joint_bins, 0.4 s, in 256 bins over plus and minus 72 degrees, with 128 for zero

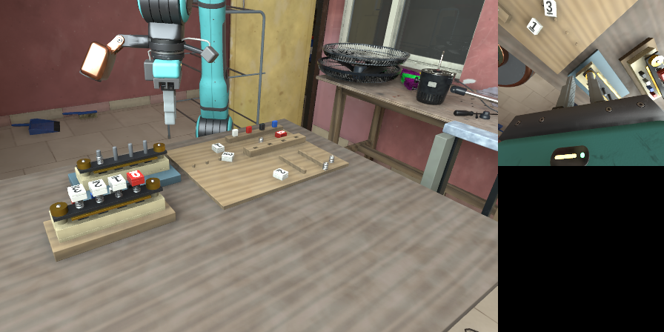R joints 54 4 98 0 78 80, 439 -516 133, -1 -1 -100, 73 -69 0, 23. Camera 1017 -971 402, -55 69 -47, 77 64 5

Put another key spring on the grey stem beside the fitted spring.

112 118 143 129 123 181 54
